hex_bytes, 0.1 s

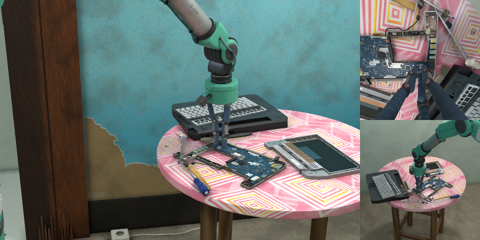R 138 786 1718, 4 100 1, -100 4 3, 16. Camera 821, 0 39 92, 100 -1 0

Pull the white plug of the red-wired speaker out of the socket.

75C7D27C87D68047ECD27
